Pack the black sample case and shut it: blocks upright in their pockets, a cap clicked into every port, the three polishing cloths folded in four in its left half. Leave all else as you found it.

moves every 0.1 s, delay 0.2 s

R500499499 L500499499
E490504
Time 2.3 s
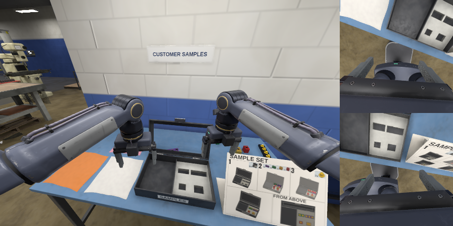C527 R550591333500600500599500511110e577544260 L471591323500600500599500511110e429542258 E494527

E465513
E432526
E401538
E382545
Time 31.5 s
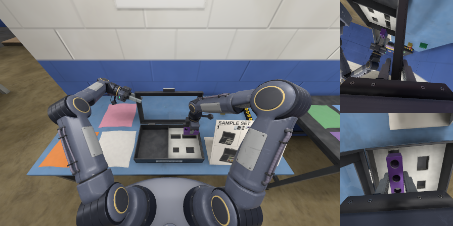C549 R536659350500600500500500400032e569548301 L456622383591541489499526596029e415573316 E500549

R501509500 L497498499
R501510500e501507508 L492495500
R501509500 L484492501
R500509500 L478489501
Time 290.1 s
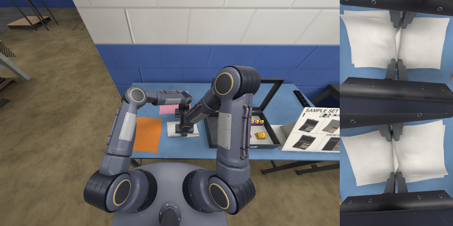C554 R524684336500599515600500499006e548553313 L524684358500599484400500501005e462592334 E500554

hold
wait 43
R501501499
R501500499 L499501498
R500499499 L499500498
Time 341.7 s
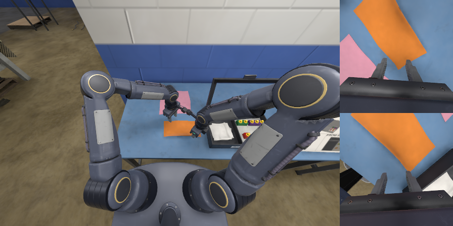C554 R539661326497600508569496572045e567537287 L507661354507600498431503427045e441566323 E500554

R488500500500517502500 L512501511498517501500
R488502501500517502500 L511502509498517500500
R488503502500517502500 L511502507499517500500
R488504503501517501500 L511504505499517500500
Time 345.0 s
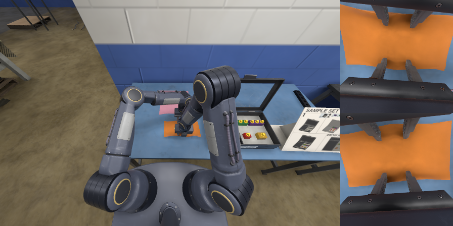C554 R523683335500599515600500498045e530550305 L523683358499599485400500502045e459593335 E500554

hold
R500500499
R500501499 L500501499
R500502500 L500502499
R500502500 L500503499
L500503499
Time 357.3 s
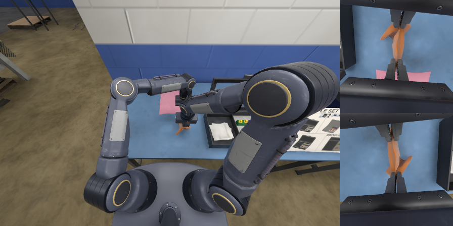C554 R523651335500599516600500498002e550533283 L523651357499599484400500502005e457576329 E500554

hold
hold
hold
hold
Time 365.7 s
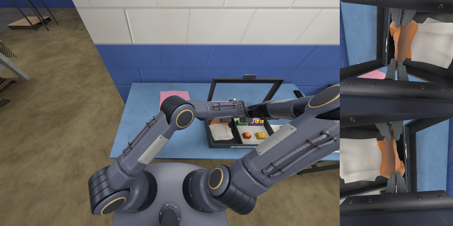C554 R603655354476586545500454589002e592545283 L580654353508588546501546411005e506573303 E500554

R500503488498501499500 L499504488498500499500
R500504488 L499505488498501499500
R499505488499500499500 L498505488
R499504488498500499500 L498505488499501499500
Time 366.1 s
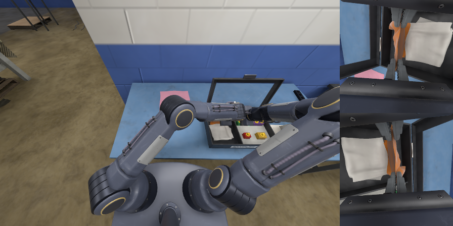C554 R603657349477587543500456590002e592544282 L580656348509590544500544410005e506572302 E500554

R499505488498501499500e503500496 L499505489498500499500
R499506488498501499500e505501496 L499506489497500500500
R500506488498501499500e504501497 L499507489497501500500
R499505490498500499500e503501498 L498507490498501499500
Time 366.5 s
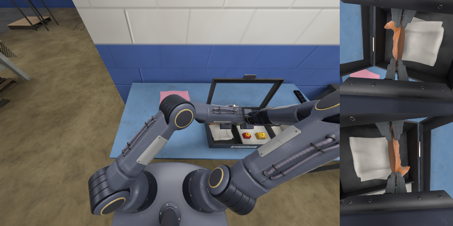C554 R603660345479589541500458591002e593544280 L581658345510591541500541409005e506572302 E500554

R499503493 L498504494
hold
hold
hold
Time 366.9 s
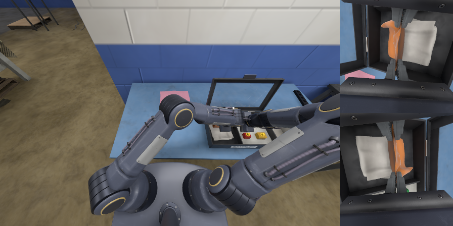C554 R603661342479590539500460592002e594545279 L580660342511591540500540408005e506571302 E500554

hold
R499502495499501499500 L498502495499500500500
R499505491497501499500 L498506491498500500500
R499506489497500499500e504502499 L499507489497501499500
R500507489497500499500e506503499 L499507489497501499500
R500507490497501499500 L499507490497500499500e499505505
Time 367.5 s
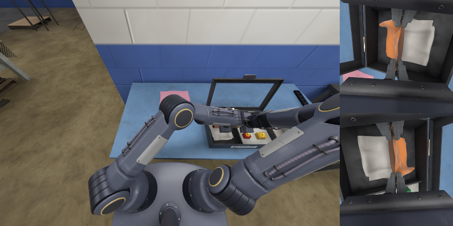C554 R603663340480591537500463593002e594545279 L580662340511592538500538407005e506572302 E500554

R499507490497501499500 L498509490497500500500
R499508490497501499500 L498509492497501500500
R499508490497500499500 L499508491496501499500
R499508491497500499500 L499508491496500499500
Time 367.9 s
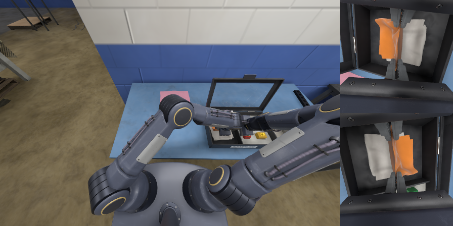C554 R603667336482593532501467594002e595545280 L580666336513594533499533406005e505573304 E500554

R499507491496500499500 L499508491497500499500
R499507491496501499500 L499508491497500499500
R499507490497501499500 L498508491497500499500
R499508490497500499500 L498508491497500499500
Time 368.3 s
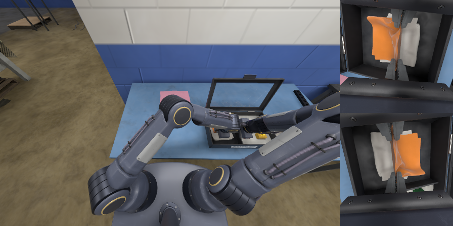C554 R603670333483594528501472596002e595546282 L580670333514595528499529404005e505574305 E500554

R500507491497500499500 L499508491497501499500
R500506492497500499500 L499507491497500499500
R499506492497500499500 L498506491497500500500
R499505492497500499500 L498505492497500500500
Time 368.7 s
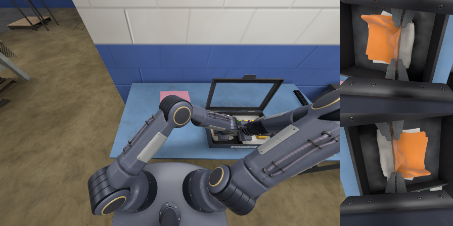C554 R603674329484596524501476597002e595548284 L580674329516596524499524403005e505576306 E500554

R499503493497500499500 L499504494497500500500
R500502495498500500500 L499502495
R499501496 L499501497499500500500
R499500498499500500500 L499500498
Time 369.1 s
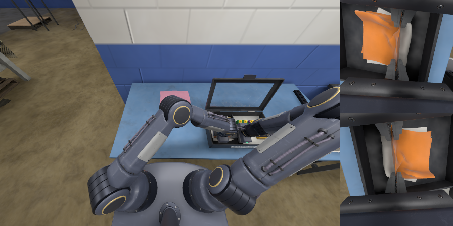C554 R603676326485597520501480598002e595548285 L580676327516597520499520402005e505577307 E500554

hold
hold
hold
R500498499500500500516 L499498499500500500513
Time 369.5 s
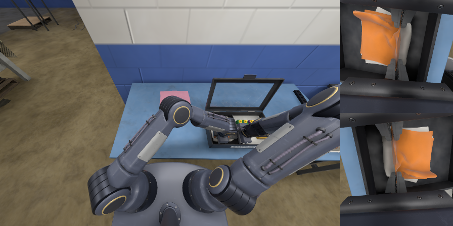C554 R602676326484597519501481598002e595548286 L580676326516597519499519402005e505577307 E500554

R500497499 L499497499
R499496499 L499496499
R499496499 L499496499
hold
hold
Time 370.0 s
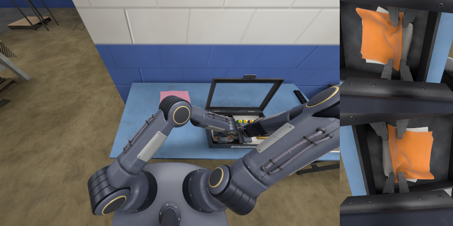C554 R603675326484597519501481598018e594548285 L580675326516597519499519402018e505577307 E500554

R499499498 L499499498
R499498496 L499498496
R499497494 L499497494
R499497493 L499497493
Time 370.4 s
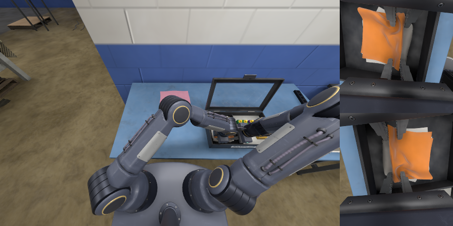C554 R603675325484597519501481598018e594547285 L580675325516597519499519402018e505576306 E500554

R499496493 L499496493
R499493493 L499493493
R499489494499500500500 L498489494499500500500
R499485496498500500500 L498485496497500500500
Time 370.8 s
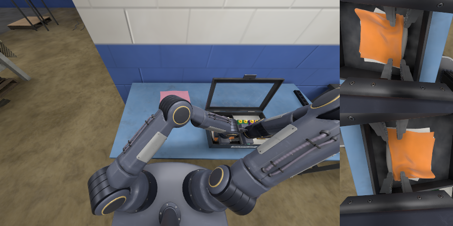C554 R603673323484597519501481598018e594546282 L580673323516597519499519402018e505574305 E500554

R499480499497500499500 L499479500497500500500
R499476502496500500500 L499475503496500500500
R499473506495500500500 L498473505495500500500
R500472508494500499500 L496473508494500500500
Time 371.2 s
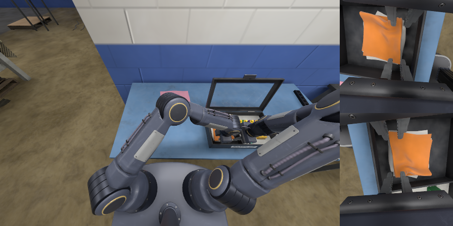C554 R603665322484598515501485599018e589541279 L580665323515598514499515401018e501572306 E500554

R499476509494500499500 L495477509494500501500
R499481509495500499500 L494482509495500501500
R500487507496500499500 L495487507496500501500
R499492505497500500500 L496492504
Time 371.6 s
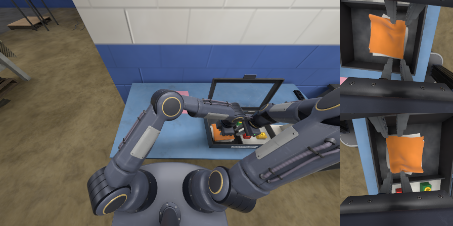C554 R603655326486599507501494600018e584539277 L578655327515599506499506400018e497571310 E500554

L497496502499500500500
hold
L499499499
L500499498500500500500
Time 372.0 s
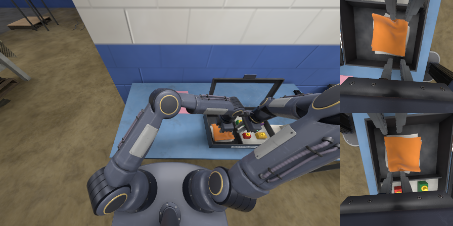C554 R603653328486599504501496600018e584539278 L577653328514599503499504400018e496571311 E500554

hold
L499499499
B501500500
B508495500
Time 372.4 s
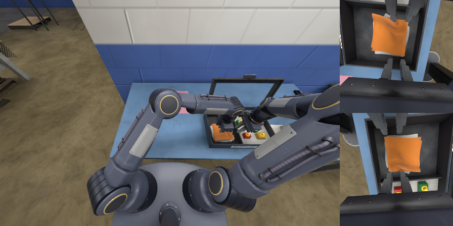C554 R603653328486599504501496600018e584539278 L578653328514599503499504400018e496571311 E500554

B518489500
R501500502 B524485500
B520487500
hold
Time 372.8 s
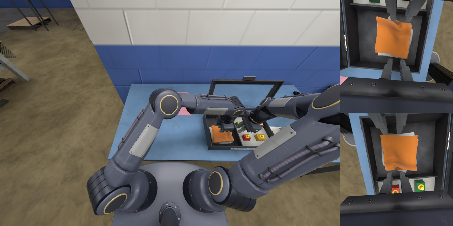C554 R603653328486599504501496600018e584539279 L578653328514599503499504400018e496571311 E500554

hold
hold
hold
hold
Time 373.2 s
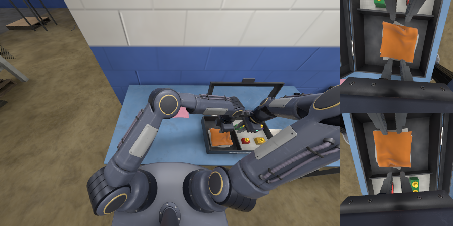C554 R603653328486599504501496600018e584539278 L578653328514599504499504400018e496570311 E500554

hold
hold
R498499498500500500527 L498499498500500500527
R494499499 L493499499
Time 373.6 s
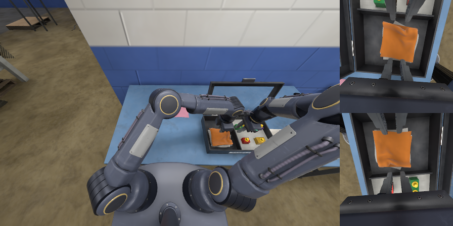C554 R603653328486599504501496600018e584539278 L577653328514599503499503400018e496571310 E500554

R488499500500500499500 L486499500
R479497501 L475498501500500501500
R472497501499500498500 L466498501499500502500
R465497501499500498500 L458497502
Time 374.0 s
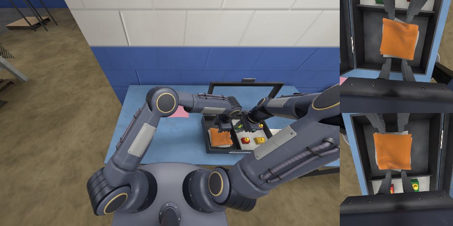C554 R598653328486599504501496600038e582538277 L572653328513599503499503400039e491568312 E500554

R458497502499500498500 L451497502499500502500
R455496502499500498500 L448497502499500503500
R454496502499500497500 L448497502499500503500
R455497503499500497500 L449497503499499502500
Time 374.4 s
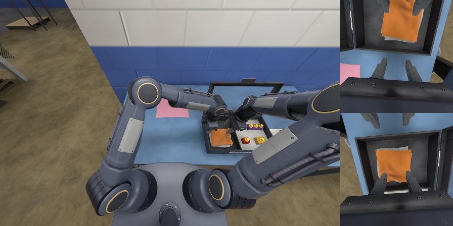C554 R579652330490599502501499600045e578536276 L550652330510599502499502400045e477560314 E500554

R455498504499500498500 L448498503499499502500
R455500507499499498500 L449499505499500502500e462492501
R455501510 L450500507499500503500
R457502513500500498500 L450502510
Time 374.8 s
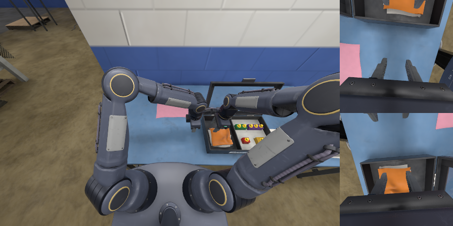C554 R562652332494600500500500600045e572535280 L531651332508600501500501400045e460554313 E500554

R458502513500500498500e473503520 L451502511500500502500
R457503514500499498500 L450502512500499502500
R458503515500499498500 L451503512500499502500
R458503517 L450503512500500502500
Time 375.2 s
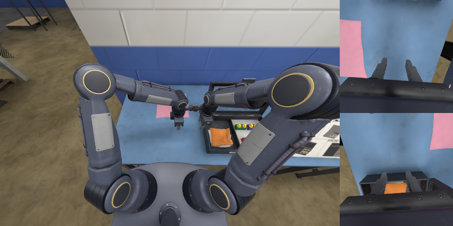C554 R542653339497600499500501600045e561536288 L507653337505600500500500400045e446551311 E500554

R461504518501500499500 L452503512500500502500
R467505521501499499500 L453503513500499502500
R475505526500499499500 L456503515500499502500
R483507532 L463504521500500502500
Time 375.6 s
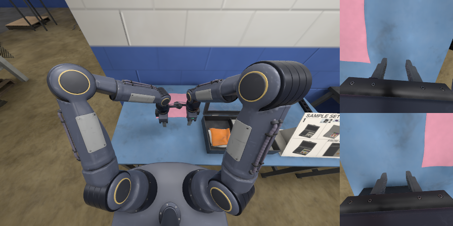C554 R528655347499600500499500600045e550540296 L489654343502600500501500400045e434550307 E500554

R490509537 L470506528500500502500
R496509541 L481509535
R499509544501499500500 L489510542500499501500
R500510544e491527527 L494510546
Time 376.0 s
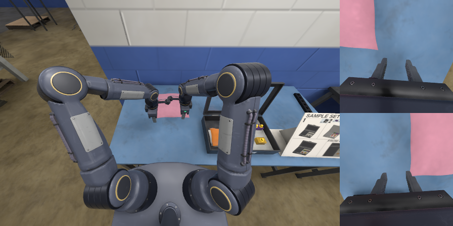C554 R522659365500600499498501600045e545548308 L475658357500600500501500400045e429554310 E500554

R500510542 L496510546
R502510540 L497511545501499500500
R504511539 L499512545
R507513536 L502513543
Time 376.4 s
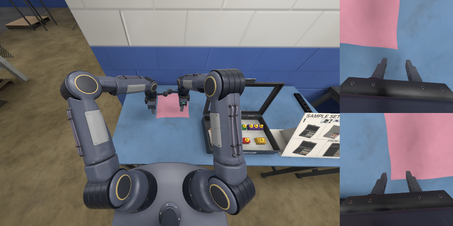C554 R523663381500600499498501600045e542561319 L473662375500600500502500400045e432565320 E500554

R510514532501499500500 L506513539
R513515527 L511515534
R515516523 L515517530
R513517517 L514518523
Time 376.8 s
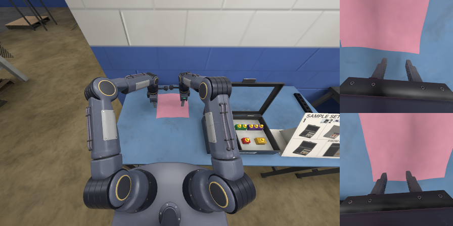C554 R527670396500600500497500600045e543575328 L475668392500600499502499400045e439579329 E500554

R509517513 L512519517
R505516507 L508518510
R502513503 L504516505
R500508500 L501511501
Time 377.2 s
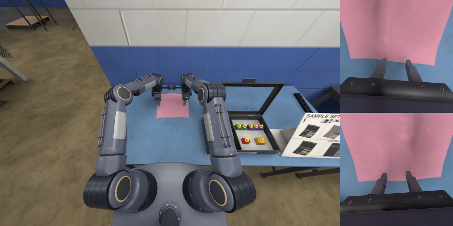C554 R531677402500600500497500600045e544585332 L480677400500600500502500400045e447591334 E500554

R500505499 L500506499
R501503499
L500500499
hold
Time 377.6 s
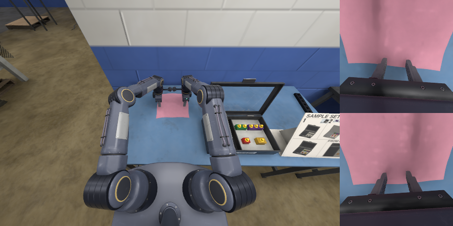C554 R531680402500600500497500600045e544587333 L480680401500600500502500400045e448593335 E500554

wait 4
L501499499
hold
hold
hold
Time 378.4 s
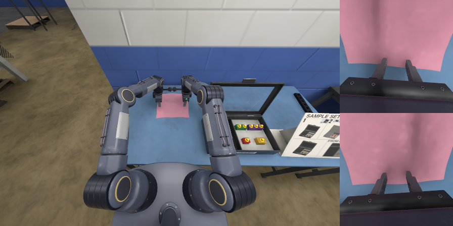C554 R531680403500600500497500600045e544587333 L481680401500600500502500400045e448594335 E500554

R501499498 L501500499
R503501499 L502501499
R504502499 L503503499
R505504499 L503504500
R504504499 L503505500
R503505499500501500500 L503505499
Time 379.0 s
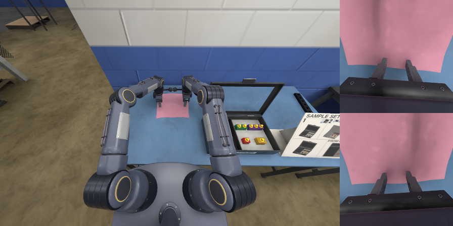C554 R532681403500600500497500600045e545588333 L482682401500600500502500400045e449595335 E500554

R501504499 L502503498
L500501499
R500501499
R500500499
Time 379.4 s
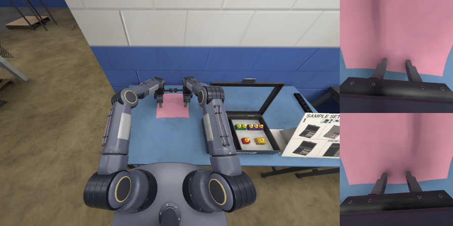C554 R533683403500600500498500600045e545589333 L483684401500600500502500400045e450596335 E500554

hold
hold
L500500498
R500501498 L500502498
R500502498 L500503499
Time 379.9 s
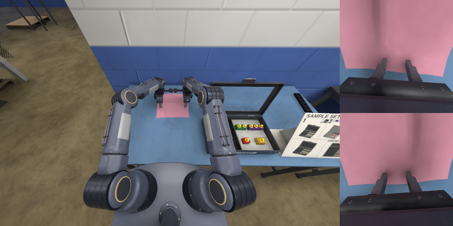C554 R533684403500600500498500600045e545589333 L482684402500600500502500400045e450596335 E500554

R500503499 L500503499
R500503499 L500503499
R500503499
hold
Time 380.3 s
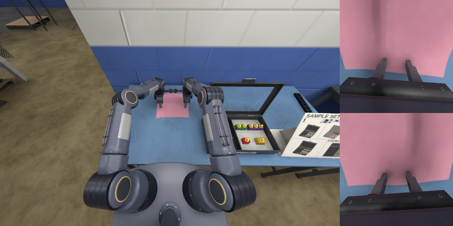C554 R533685403500600500498500600045e545590334 L482685402500600500502500400045e450597336 E500554

hold
R500503499500500500493 L500503499500500500494
hold
hold
R500502499500500500504 L500502498
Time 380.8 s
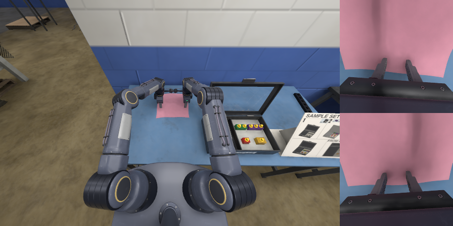C554 R533685403500600500498500600045e545590334 L482685402500600500503500400045e451598336 E500554

L500502498
hold
R501502498500500500496 L500503498500500500495
hold
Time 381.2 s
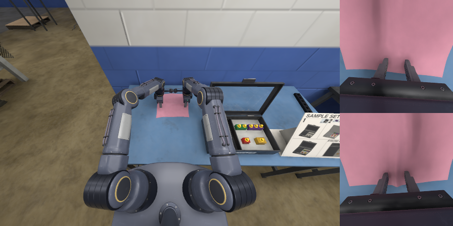C554 R533685403500600500498500600039e545590334 L482685402500600500503500400039e450597336 E500554

R500503498500500500495
hold
L500502499
R500502499
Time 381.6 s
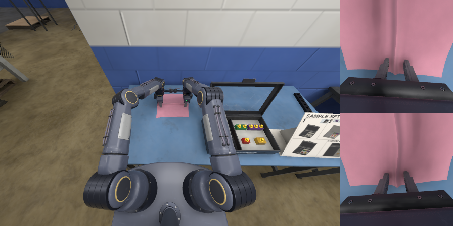C554 R533685403500600500498500600034e545590334 L482685402500600500503500400034e450597336 E500554

R501502499500500500494 L500503498500500500495
hold
hold
R500503498
hold
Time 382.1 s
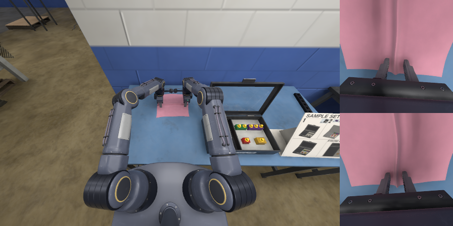C554 R533685403500600500498500600029e545590334 L482685402500600500503500400030e450597336 E500554

R501502498
R501502498500500500495 L500503499500500500494
hold
L500502498
R500503498
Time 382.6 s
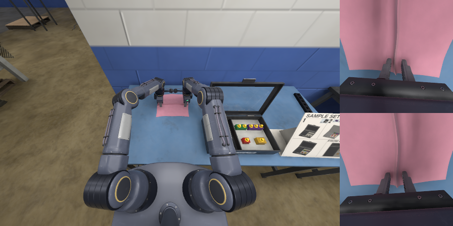C554 R533685403500600500498500600028e545590334 L482685402500600500503500400024e451597336 E500554

L500503498
hold
R501502499500500500495 L500503498500500500496
hold
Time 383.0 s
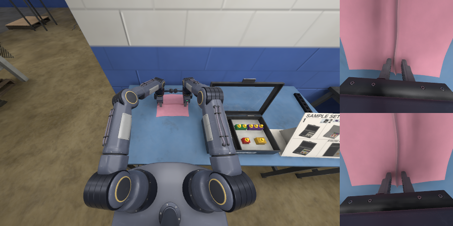C554 R533685403501600500498500600024e545590334 L482685402500600501503501400024e450597336 E500554

L500503498500500500496
hold
R500503498
hold
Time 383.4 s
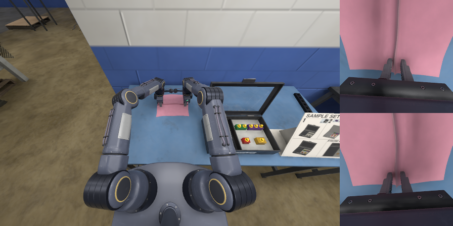C554 R533685403500600500498500600019e545590334 L482685402500600501503501400020e450597336 E500554

R500502499500500500495 L500503499499500500494
hold
hold
L500503498
R501503498
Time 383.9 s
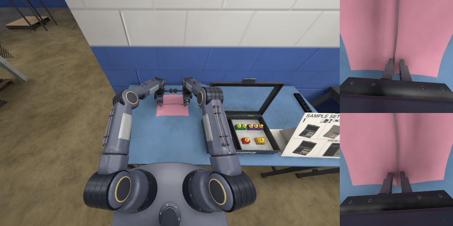C554 R533685403501600500498500600014e545590334 L482685402500600500503500400014e451598336 E500554

hold
R501502498500500500495 L500503498500500500496
hold
L500503498500501500495
hold
